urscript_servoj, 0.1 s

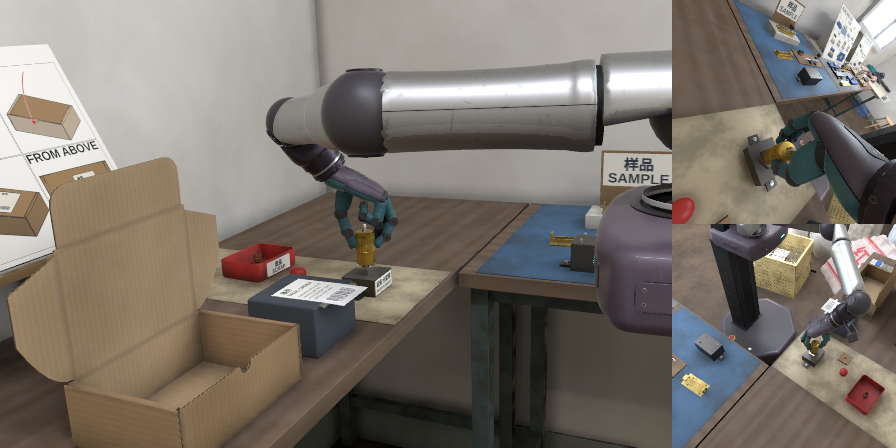R joints -9 90 -82 57 49 88 100, 558 -283 87, 1 0 -100, -82 -57 -1, 24, tips 17 28 124, 25 66 125, 7 68 124, -10 43 56, -22 42 51. Torso joints 677. Base. Camera 93 828 431, 41 -88 -25, -91 -41 -6
servoj([-0.1540, 1.5744, -1.4277, 0.9993, 0.8631, 1.5343, 1.7444])
rq_move(192)
set_thumb([0.017, 0.028, 0.124])
set_index([0.025, 0.066, 0.125])
set_middle([0.007, 0.068, 0.124])
set_ring([-0.010, 0.043, 0.056])
set_little([-0.022, 0.042, 0.051])
set_torso([0.677])
set_base([0.000, 0.000, 0.0000])

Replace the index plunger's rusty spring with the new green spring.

servoj([-0.1573, 1.5830, -1.4429, 1.0036, 0.8749, 1.5478, 1.7322])
rq_move(189)
set_thumb([0.017, 0.026, 0.124])
set_index([0.025, 0.068, 0.125])
set_middle([0.007, 0.070, 0.124])
set_little([-0.021, 0.041, 0.052])
set_base([0.000, 0.000, 0.0002])
